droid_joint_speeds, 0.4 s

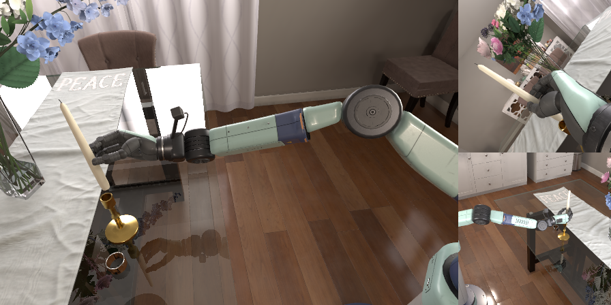R joints -1 69 35 49 108 30 -56, 827 361 260, 13 99 5, 99 -13 6, 14, tips 16 33 124, 21 62 126, 4 62 125, -12 64 122, -27 75 109. Camera 318 535 667, 45 -59 -67, -80 -60 -2

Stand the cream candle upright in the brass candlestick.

[0.00, 0.07, 0.02, 0.03, 0.09, 0.05, -0.15, 1.00, 0.000, 0.000, 0.000, 0.000, 0.000, 0.000, 0.000, 0.000, 0.000, 0.000, 0.000, 0.000, 0.000, 0.000, 0.000]
